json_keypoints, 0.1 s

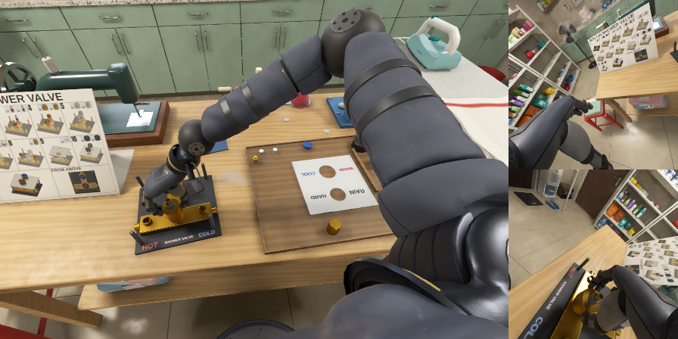R 488 -11 81, 0 0 -100, 27 96 0, 41, tips 14 18 124, 24 74 125, 6 74 125, -10 40 66, -22 39 60. L 291 466 313, 0 0 -100, -98 -18 0, 96, tips 15 12 123, 21 -106 124, 4 -106 125, -13 -107 122, -28 -104 102. Base. Head -30 50. Camera 117 -38 595, 56 -32 -77, -50 -87 0
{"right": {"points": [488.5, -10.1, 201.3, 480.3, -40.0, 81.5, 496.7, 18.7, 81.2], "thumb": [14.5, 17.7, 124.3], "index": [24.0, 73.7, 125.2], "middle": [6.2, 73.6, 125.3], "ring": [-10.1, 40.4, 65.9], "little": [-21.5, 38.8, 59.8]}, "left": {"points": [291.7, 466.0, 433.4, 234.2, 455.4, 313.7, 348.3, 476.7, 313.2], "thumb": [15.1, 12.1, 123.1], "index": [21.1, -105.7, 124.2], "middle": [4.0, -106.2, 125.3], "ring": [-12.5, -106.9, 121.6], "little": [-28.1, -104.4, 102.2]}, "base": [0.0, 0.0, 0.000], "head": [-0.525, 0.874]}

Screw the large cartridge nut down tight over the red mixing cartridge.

{"right": {"points": [488.8, -10.1, 201.2, 480.3, -30.6, 81.3, 497.0, 9.4, 81.2], "thumb": [17.0, 43.2, 118.3], "index": [23.0, 62.6, 123.2], "middle": [6.2, 63.0, 121.9], "ring": [-10.1, 40.4, 63.4], "little": [-20.5, 39.8, 57.9]}, "left": {"points": [291.6, 466.0, 433.5, 234.2, 455.3, 313.8, 348.2, 476.6, 313.3], "thumb": [15.0, 12.0, 123.1]}}
